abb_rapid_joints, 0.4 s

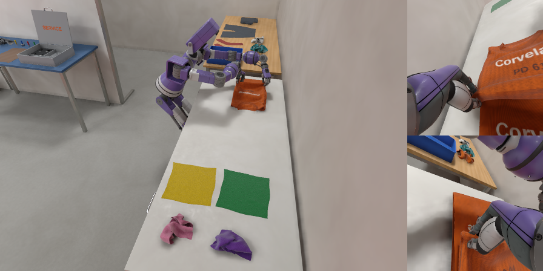R joints 113 -7 -89 80 -110 56 -160, 441 267 900, 0 0 -100, 33 94 0, 4, tips 14 29 124, 21 48 125, 4 48 126, -13 48 122. L joints 103 43 -58 49 94 -71 -49, 663 315 900, 0 0 -100, -67 74 0, 3, tips 15 -40 124, 21 -60 124, 4 -57 127, -13 -52 122. Torso joints 371. Base. Camera 889 -1688 1956, -28 70 -66, 92 39 2
T_ROB_R: MoveAbsJ [113.0,-7.5,-88.6,80.3,-110.3,55.7,-159.5], vmax, fine, tool0;
T_ROB_R: g_MoveTo 3.9;
T_ROB_R: Set_thumb [14.4,28.9,124.3];
T_ROB_R: Set_index [21.3,47.9,124.9];
T_ROB_R: Set_middle [3.8,47.7,126.0];
T_ROB_R: Set_ring [-13.2,48.1,122.0];
T_ROB_L: MoveAbsJ [103.3,42.6,-57.9,49.4,94.3,-70.8,-49.2], vmax, fine, tool0;
T_ROB_L: g_MoveTo 2.9;
T_ROB_L: Set_thumb [15.4,-40.4,124.4];
T_ROB_L: Set_index [20.5,-59.8,124.1];
T_ROB_L: Set_middle [3.6,-56.8,127.1];
T_ROB_L: Set_ring [-12.6,-52.4,121.8];
Set_torso [371.0];
Set_base [0.0,0.0,0.0];

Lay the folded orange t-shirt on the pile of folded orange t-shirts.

T_ROB_R: MoveAbsJ [113.0,-7.4,-88.6,80.5,-110.4,55.8,-159.3], vmax, fine, tool0;
T_ROB_R: g_MoveTo 0.4;
T_ROB_R: Set_thumb [19.8,67.3,107.2];
T_ROB_R: Set_index [18.6,27.3,113.9];
T_ROB_R: Set_middle [5.2,36.0,119.2];
T_ROB_R: Set_ring [-12.8,46.6,121.3];
T_ROB_L: MoveAbsJ [103.3,42.7,-58.0,49.6,94.2,-70.8,-49.0], vmax, fine, tool0;
T_ROB_L: g_MoveTo 0.4;
T_ROB_L: Set_thumb [19.8,-76.2,105.0];
T_ROB_L: Set_index [20.0,-43.3,117.1];
T_ROB_L: Set_middle [4.8,-41.8,119.9];
T_ROB_L: Set_ring [-12.6,-53.2,121.8];
Set_base [-12.5,63.2,0.0];
